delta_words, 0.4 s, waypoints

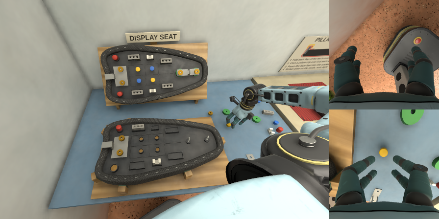R 385 609 418, 0 100 0, 90 0 43, 36, tips 18 -26 131, 19 26 131, -19 26 131, -19 -25 131. L -286 966 -219, 0 100 0, 54 0 84, 112, tips 19 66 131, 19 -66 131, -19 -66 131, -19 66 131. Base. Head -29 50. Camera 1451, 0 77 64, 100 0 0

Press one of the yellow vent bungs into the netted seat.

R left 2 down 10 away 1 open 1t500500501i500500500m500500500r500500500 L right 0 B500500500
